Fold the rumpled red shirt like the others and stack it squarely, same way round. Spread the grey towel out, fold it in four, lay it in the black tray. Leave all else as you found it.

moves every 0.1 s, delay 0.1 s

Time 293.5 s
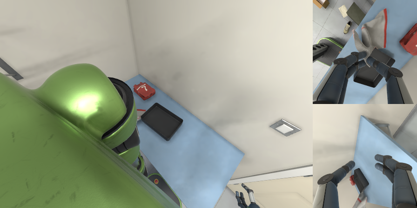C552 R623705251518558580488582444046t500468645i512531647m488531647e530659196 L451672367495599516525485596000t500513644i512496646m488497646e478660270 E548552

hold
hold
hold
hold
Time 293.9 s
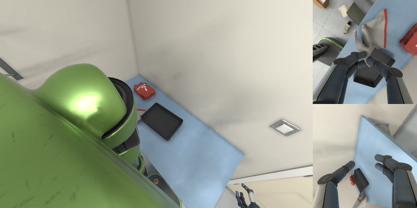C552 R623705251518558580488582444046t500468645i512531647m488531647e530659196 L451672367495599516525485596000t500513644i512496646m488497646e478660270 E548552

hold
hold
hold
hold
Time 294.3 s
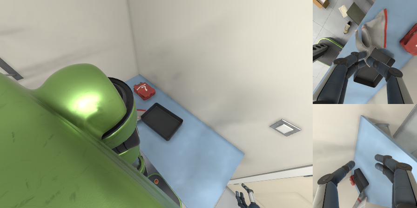C552 R623705251518558580488582444046t500468645i512531647m488531647e530659196 L451672367495599516525485596000t500513644i512496646m488497646e478660270 E548552

hold
hold
hold
hold
